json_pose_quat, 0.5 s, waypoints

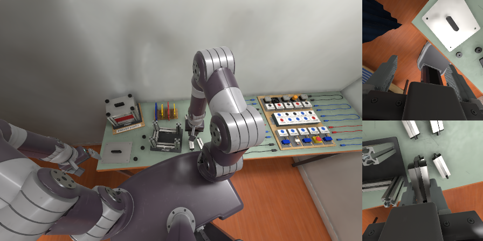R 281 -220 153, 0 0 -100, -42 -91 0, 29. L 310 321 216, 1 1 -100, 25 -97 0, 94. Base. Camera 3 -26 886, 45 -19 -87, -39 -92 0
{"right": {"position": [0.281, -0.220, 0.153], "rotation": [0.000, 0.977, -0.214, 0.001], "gripper": 0.029}, "left": {"position": [0.310, 0.321, 0.216], "rotation": [0.003, -0.992, -0.126, -0.004], "gripper": 0.094}, "base": [0.000, 0.000, 0.000]}

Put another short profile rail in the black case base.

{"right": {"position": [0.322, -0.147, 0.174], "rotation": [-0.001, 0.971, -0.238, -0.002], "gripper": 0.020}, "left": {"position": [0.310, 0.322, 0.216]}}
